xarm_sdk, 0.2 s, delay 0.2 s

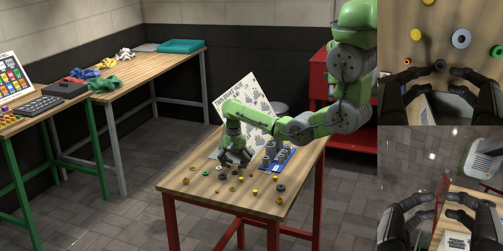R 266 -491 127, 0 0 -100, -29 96 0, 16, tips 19 -16 131, 18 16 131, -18 16 131, -18 -17 131. L 519 75 23, 0 0 -100, 98 17 0, 30, tips 18 23 131, 18 -23 130, -18 -23 131, -18 23 130. Base. Camera -116 1402 882, 49 -77 -41, -86 -50 -9
right.set_servo_cartesian([266.1, -490.8, 126.9, 179.9, 0.2, -163.3])
right.set_gripper_position(108)
right.move_thumb(18.6, -16.0, 130.6)
right.move_index(18.4, 16.1, 130.7)
right.move_middle(-18.4, 16.5, 130.7)
right.move_ring(-18.4, -16.6, 130.6)
left.set_servo_cartesian([518.9, 74.7, 22.8, -179.7, 0.2, 99.9])
left.set_gripper_position(204)
left.move_thumb(18.4, 23.1, 130.8)
left.move_index(18.4, -23.0, 130.4)
left.move_middle(-18.4, -22.7, 130.7)
left.move_ring(-18.4, 22.8, 130.4)
base.move(0.0, 0.0, 0.0)

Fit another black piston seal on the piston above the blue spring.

right.set_servo_cartesian([265.9, -491.0, 126.9, 179.9, 0.1, -163.3])
right.move_thumb(18.6, -15.9, 130.2)
right.move_index(18.4, 16.5, 130.3)
right.move_middle(-18.4, 17.1, 130.7)
right.move_ring(-18.4, -16.6, 130.4)
left.set_servo_cartesian([518.9, 74.9, 19.3, -180.0, 0.2, 100.1])
left.set_gripper_position(201)
left.move_thumb(18.4, 23.3, 130.8)
left.move_index(18.4, -23.1, 130.3)
left.move_middle(-18.4, -22.4, 130.4)
left.move_ring(-18.4, 22.9, 130.4)
base.move(-0.1, 0.0, 0.0)
